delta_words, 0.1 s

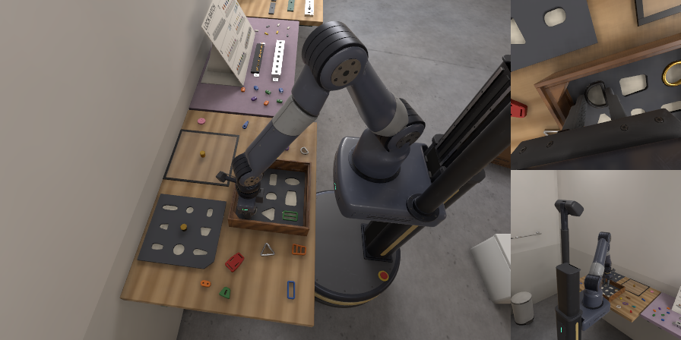R -15 843 424, 0 100 0, 13 0 99, 35. Base. Camera 871, 1 83 56, 100 -1 0

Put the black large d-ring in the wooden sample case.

R down 3 tipaway 0 close 6 B500500500
